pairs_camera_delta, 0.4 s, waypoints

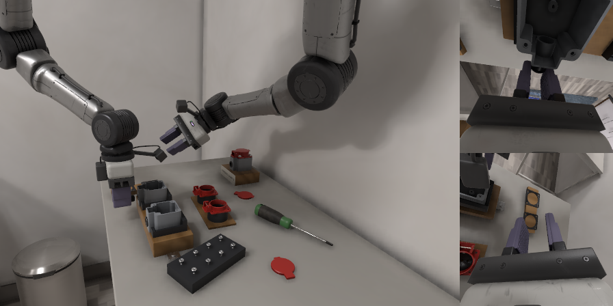R -167 -23 794, -83 56 2, -52 -78 33, 30. L -256 109 674, -4 95 30, 43 29 -85, 19. Base. Camera 372, 4 -95 -30

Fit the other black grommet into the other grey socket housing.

R: position x=+0 y=+0 z=+0 rotation rx=+0.2 ry=-0.1 rz=+0.0 | L: position x=+0 y=-1 z=+0 rotation rx=+0.0 ry=+0.0 rz=+0.1 grip=-4 | base forward=+0 left=+0 turn_left=+0.0
